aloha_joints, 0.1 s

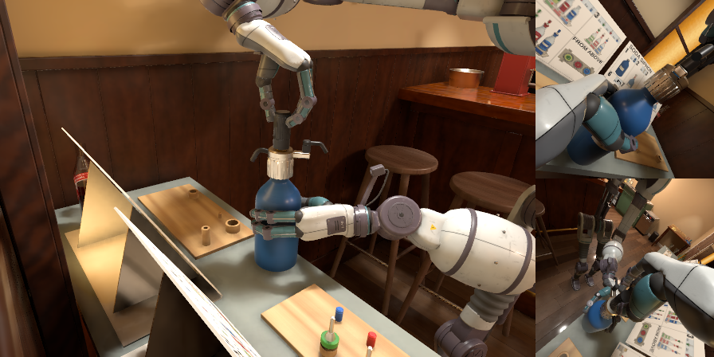R joints 109 56 -103 99 131 -85 -92, 567 -247 336, -1 -1 -100, -65 76 0, 24, tips 21 34 153, 34 78 155, 9 81 154. L joints 9 -2 -41 101 -42 -25 123, 572 -254 126, 47 -87 -18, -88 -47 0, 84, tips 22 -7 153, 30 -110 155, 6 -111 155. Torso joints 555. Base. Camera 845 367 498, -35 -85 -40, -93 36 3
[0.155, -0.031, -0.716, 1.771, -0.741, -0.442, 2.154, 0.70, 0.022, -0.007, 0.153, 0.030, -0.110, 0.155, 0.006, -0.111, 0.155, 1.897, 0.972, -1.795, 1.721, 2.291, -1.477, -1.603, 0.21, 0.021, 0.034, 0.153, 0.034, 0.078, 0.155, 0.009, 0.081, 0.154, 0.555, 0.000, 0.000, 0.000]

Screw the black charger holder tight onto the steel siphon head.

[0.156, -0.031, -0.717, 1.770, -0.737, -0.447, 2.153, 0.58, 0.024, -0.042, 0.149, 0.029, -0.088, 0.155, 0.006, -0.100, 0.153, 1.900, 0.999, -1.793, 1.745, 2.278, -1.417, -1.517, 0.08, 0.022, 0.047, 0.150, 0.033, 0.071, 0.152, 0.009, 0.076, 0.153, 0.554, 0.000, 0.000, 0.000]
